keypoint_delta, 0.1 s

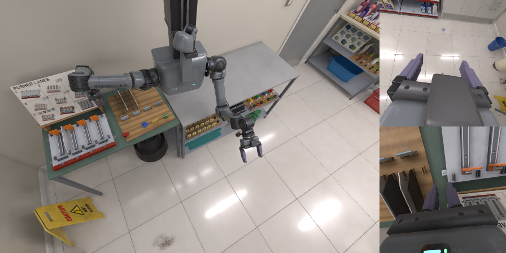R -643 1074 795, 9 98 -17, -86 -1 -50, 24. L 404 929 333, 26 62 -74, -94 0 -34, 94. Base. Camera 2075, 4 87 50, 100 -4 0

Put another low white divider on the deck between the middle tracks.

R538502533493502512493502512 L500500500
